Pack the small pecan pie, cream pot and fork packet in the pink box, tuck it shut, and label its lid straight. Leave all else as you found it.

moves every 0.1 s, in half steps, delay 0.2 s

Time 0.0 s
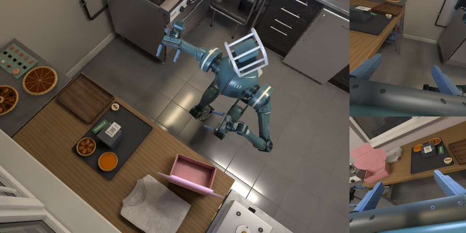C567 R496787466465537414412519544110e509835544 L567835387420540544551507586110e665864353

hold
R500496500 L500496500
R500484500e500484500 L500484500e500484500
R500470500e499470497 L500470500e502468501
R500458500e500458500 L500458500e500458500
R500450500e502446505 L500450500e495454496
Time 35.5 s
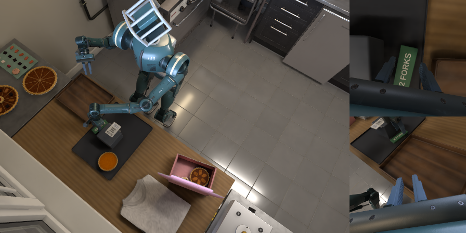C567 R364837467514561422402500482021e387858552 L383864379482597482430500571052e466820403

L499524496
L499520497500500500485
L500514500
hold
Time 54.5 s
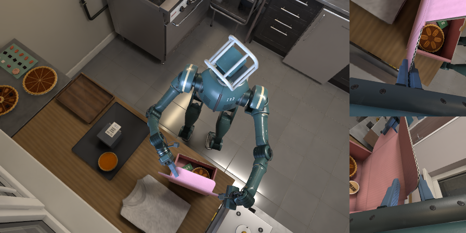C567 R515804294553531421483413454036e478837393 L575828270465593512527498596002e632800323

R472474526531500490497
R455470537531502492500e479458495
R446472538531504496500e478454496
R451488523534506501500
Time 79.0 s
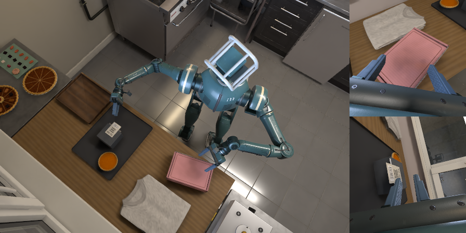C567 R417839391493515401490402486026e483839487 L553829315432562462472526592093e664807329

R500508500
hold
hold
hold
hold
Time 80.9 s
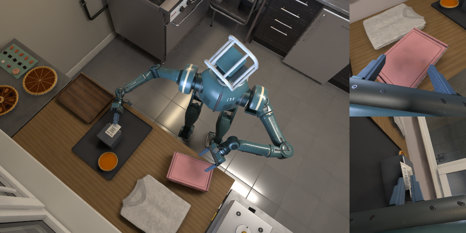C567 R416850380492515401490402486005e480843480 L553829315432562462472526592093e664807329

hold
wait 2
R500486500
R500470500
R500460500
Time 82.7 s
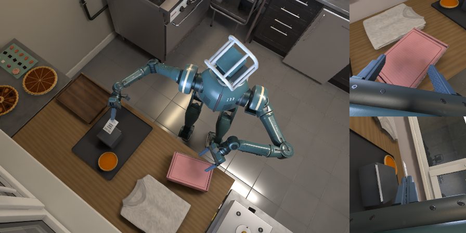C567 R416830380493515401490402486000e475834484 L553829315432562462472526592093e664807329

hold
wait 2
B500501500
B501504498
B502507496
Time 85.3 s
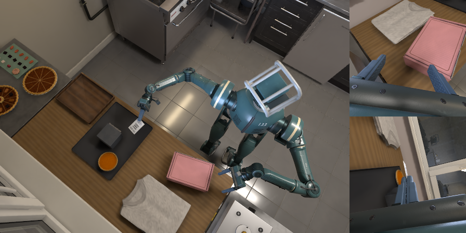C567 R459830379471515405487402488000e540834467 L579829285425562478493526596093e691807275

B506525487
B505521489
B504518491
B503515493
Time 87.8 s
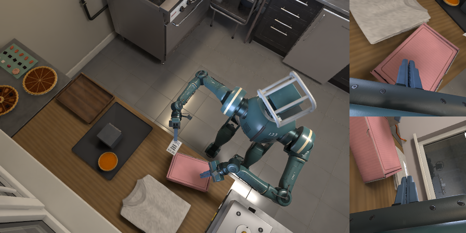C567 R518830345501515401491402485000e556832462 L551837297431571484477500597000e653812269

R557500416500480500500
R552502414500482500500
R542516424500486500500
R532530439502488501500
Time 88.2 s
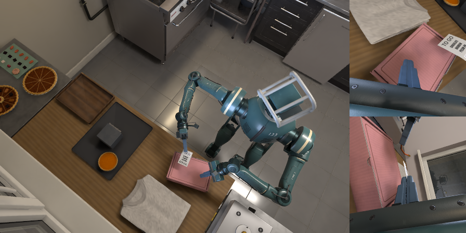C567 R532830327516515402494401484000e540825452 L551837297431571484478500597000e653812269

R516538466e490534462
R507540487500498500500e512544485
R501528498
hold
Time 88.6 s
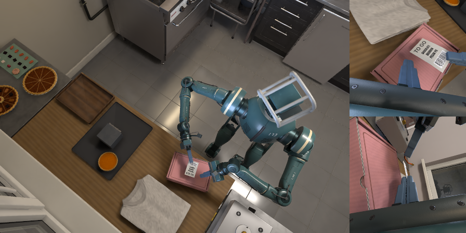C567 R538837316522515404495402483000e536830444 L551837297431571484478500597000e653812269

hold
hold
hold
hold
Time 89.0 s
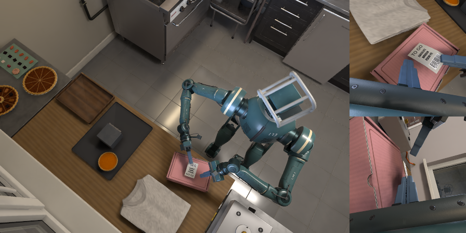C567 R538839316523515404495402483000e537831443 L551837297431571484478500597000e653812269

hold
R499498502
hold
R500500500
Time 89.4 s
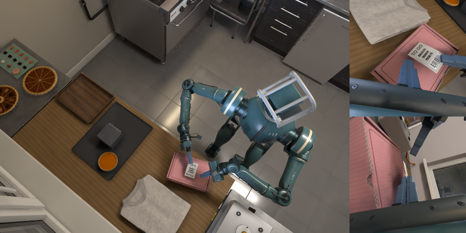C567 R538839316522515404495402483000e537831444 L551837297431571484478500597000e653812269

hold
R498502499 L497502501
R499514497 L480510503
R498526495 L459520507
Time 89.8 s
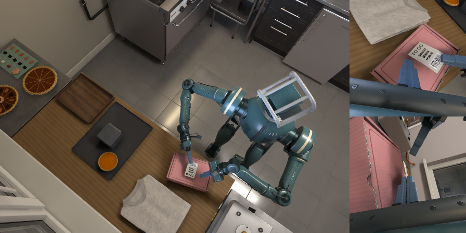C567 R538839316522515404495402483000e537831443 L551837297431571484478500597000e653812269

R498532495500498500500 L439530510
R498528495 L430534511
R499518497 L444534510
L464534506
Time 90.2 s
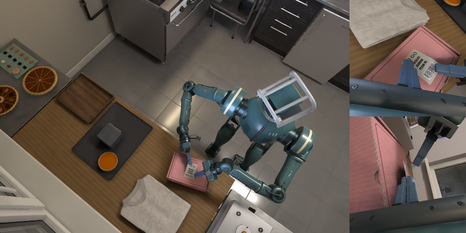C567 R537845315523515404495402483000e539837442 L539843299431571484478500597000e644815275

L484532503
R500500500500500500510 L496528501
R500498500 L500518500
R500494500
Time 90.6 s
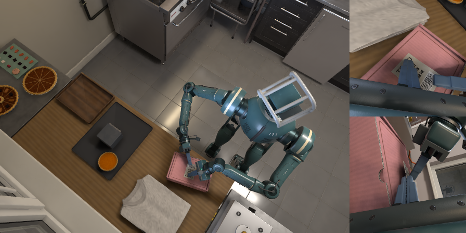C567 R537846315523515404495402483002e540838442 L535849300431571484478500597000e641817278

hold
hold
hold
hold
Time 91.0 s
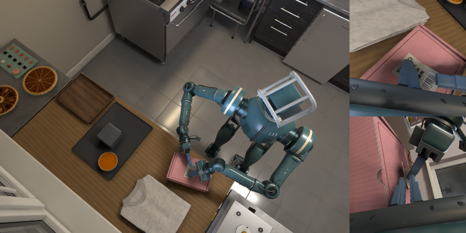C567 R537845315523515404495402483010e539837442 L535849300430570484478500598000e641818278

hold
R494498517 L500508500
R491494533500500500540
R486490544500500500540
R481482546500500500540
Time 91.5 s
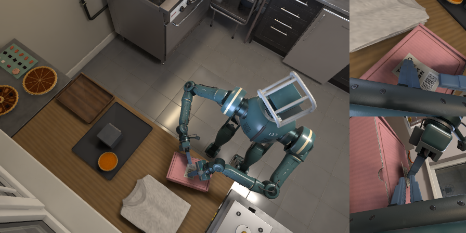C567 R536844319523515404495402483015e541836445 L535849300430570484478500598000e641818278

R474468550500500500536
R466454554 L502506501
R464452553 L504494508
R466454549 L507484517
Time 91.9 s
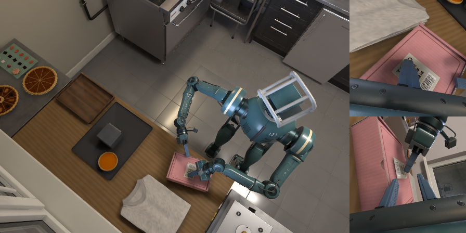C567 R531837330523515404495402483051e546834452 L535849300431570484478500598000e641818278

R471462539 L509484529e496488501
R482474526 L511496536e495494502
R492488512 L508514526
R497496503 L504522512
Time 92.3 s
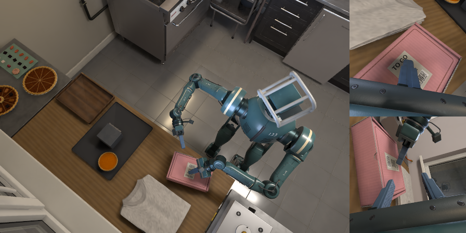C567 R525829339523515404495402483060e549833456 L536847306431571484478500598000e640816279

L501516503
hold
hold
L501504503
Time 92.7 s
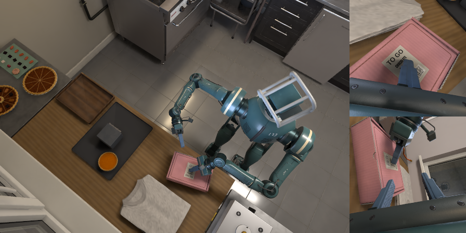C567 R525829339523515404495402483060e549833456 L537849307431570484478501597000e640818279

L504494508
L505484517
L507484528
L511498536
L510514527
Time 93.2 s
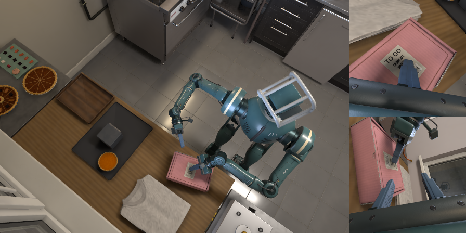C567 R525829339523515404495402483060e549833456 L538847311431571484478500597000e639817280

L504522512
L501516503
hold
hold
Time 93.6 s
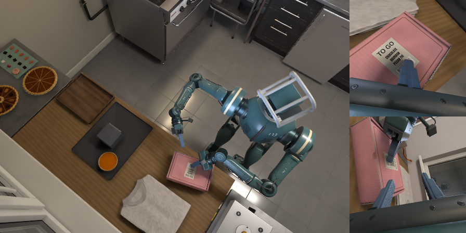C567 R525829339523515404495402483060e549833456 L539849314431570484478501597000e638819281

R478490507e494492500 L502488501
R455478514e485486495 L508466503503500499540
R434466519e476482489 L526446505502500501540
R426462523e471480486 L550438509500500500540
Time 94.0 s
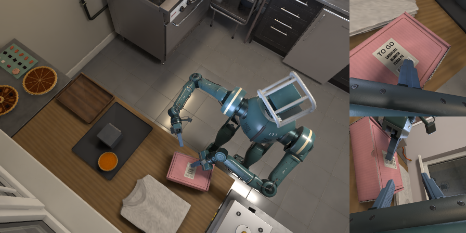C567 R520827340523515404495402483060e548831456 L540846315431571484478500597000e638817280

R435466522 L566436513500500500540
R452474515 L571438515500500500540
R474486508 L569442514499500497534
L564446512
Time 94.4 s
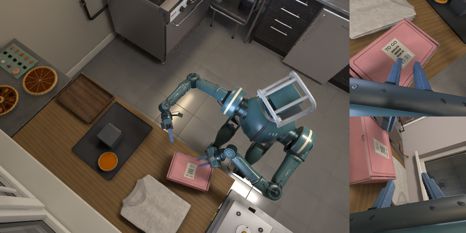C567 R507819345523515404495402483060e542827453 L552833317431570484478500598035e643811275

L552458510
L536472506500500500500
L518486504
hold
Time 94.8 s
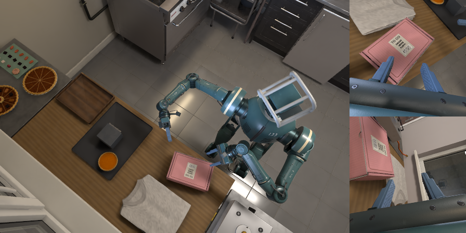C567 R506819345523515404495402483060e542827452 L564823319431571484478500598060e646807272

hold
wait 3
R500502500
hold
hold
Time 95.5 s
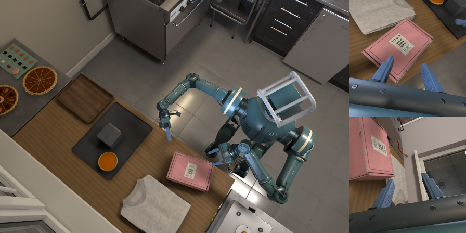C567 R506819345523515404495402483060e542827453 L564823320431571484478500598060e646807272

hold
hold
hold
hold
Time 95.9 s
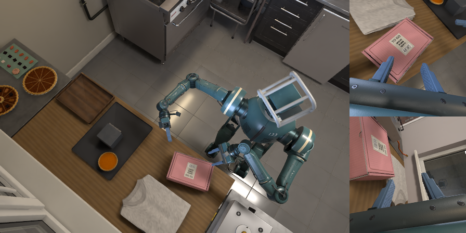C567 R506819345523515404495402483060e542827453 L564823320431571484478500598060e646807272

hold
hold
hold
hold
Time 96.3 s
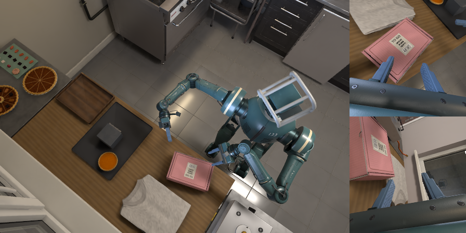C567 R506819345523515404495402483060e542827453 L564823320431571484478500598060e646807272

done
